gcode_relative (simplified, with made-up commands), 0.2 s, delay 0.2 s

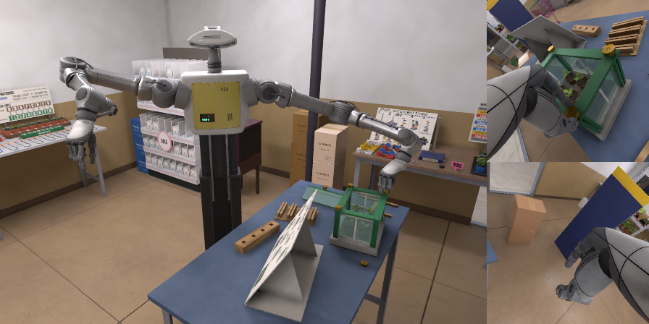R 521 -453 440, 0 0 -100, 98 -21 0, 21, tips 14 24 134, 17 77 136, 7 47 80, -11 43 71. L 370 729 181, 1 0 -100, -43 90 0, 8, tips 16 -33 134, 18 -67 136, 7 -48 71, -11 -45 63. Base. Camera 1614 0 851, -93 7 -37, 9 100 -2

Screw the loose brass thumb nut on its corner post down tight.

T1 G91 G1 X0.8 Y-0.3 Z-0.4 A0.0 B0.0 C0.0 S21.1
T2 G91 G1 X0.2 Y0.3 Z-0.2 A-0.1 B-0.3 C-6.4 S0.0
T2 M100 (middle) 0.0 -1.0 -0.3
M100 (base) -0.1 0.0 0.0
